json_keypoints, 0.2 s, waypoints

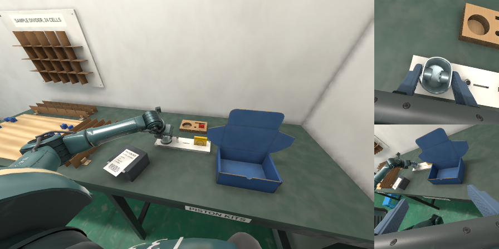R 280 -314 329, 54 67 -52, 56 -74 -37, 110. L 551 333 61, 56 12 -82, 19 -98 -1, 54. Base. Head 22 36. Camera 111 33 497, 76 30 -58, 37 -93 0
{"right": {"points": [215.2, -394.0, 391.4, 243.2, -265.9, 353.5, 316.2, -362.1, 305.3]}, "left": {"points": [483.3, 318.7, 158.6, 558.0, 296.8, 60.1, 543.8, 369.5, 61.0]}, "base": [0.0, 0.0, 0.000], "head": [0.380, 0.620]}

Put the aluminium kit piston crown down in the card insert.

{"right": {"points": [215.3, -394.1, 391.4, 243.2, -266.0, 353.4, 316.2, -362.2, 305.2]}, "left": {"points": [505.9, 310.6, 177.6, 579.7, 293.6, 79.2, 567.4, 356.4, 79.9]}, "base": [-0.2, 0.0, 0.000]}
